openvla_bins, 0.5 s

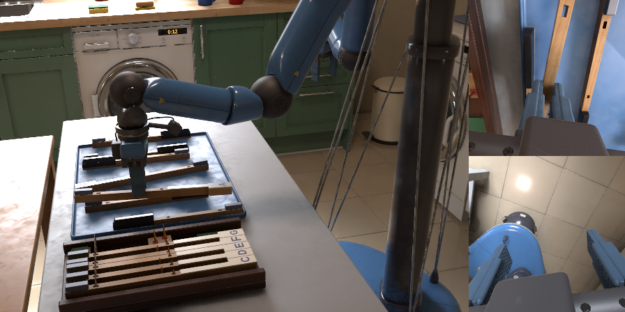R 332 -300 2051, 2 91 42, 71 -31 63, 94. L -207 70 1206, 2 91 42, -9 -42 90, 12. Base. Camera 658, -2 -91 -42

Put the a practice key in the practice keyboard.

128 128 128 128 128 128 255 141 157 52 128 107 119 0 128 128 128
